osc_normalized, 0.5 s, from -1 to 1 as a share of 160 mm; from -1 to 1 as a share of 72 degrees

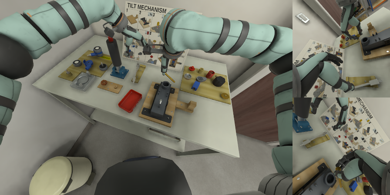R 533 -130 139, -17 1 -99, 95 -27 -17, 8, tips 13 28 104, 21 49 105, 5 49 106. L 643 -14 160, 0 1 -100, -18 98 1, 65, tips 13 -1 105, 20 -78 106, 5 -78 105. Base. Head -6 42. Camera 217 -10 440, 52 -8 -85, -10 -99 3

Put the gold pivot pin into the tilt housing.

[-0.195, 0.569, -0.256, -0.248, 0.127, -0.007, 1.00, 0.000, 0.000, 0.000, 0.000, 0.000, 0.000, 0.000, 0.000, 0.000, 0.000, 0.005, 0.000, 0.000, 0.000, 0.000, -0.62, 0.000, 0.000, 0.000, 0.000, 0.000, 0.000, 0.000, 0.000, 0.000, 0.000, 0.000, 0.000, 0.000, 0.000]
